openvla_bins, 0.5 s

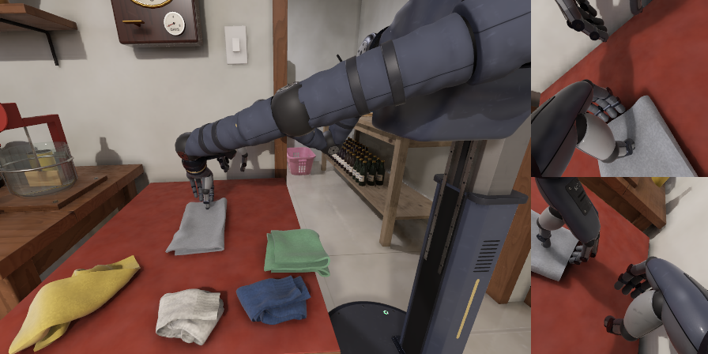R -112 -31 861, 2 94 35, -100 0 7, 42, tips 15 18 124, 21 75 125, 4 75 125, -13 76 122, -28 78 110. L -182 78 778, 4 96 29, 11 28 -95, 42, tips 15 -18 124, 21 -75 125, 4 -76 126, -13 -76 122, -28 -78 110. Base. Camera 1161, -3 -94 -35

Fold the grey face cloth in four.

128 128 128 128 128 128 113 128 128 128 128 128 128 128 128 128 128 128 128 128 128 128 128 133 129 135 127 129 111 128 128 128 128 128 128 128 128 128 128 130 128 128 129 127 128 128 128
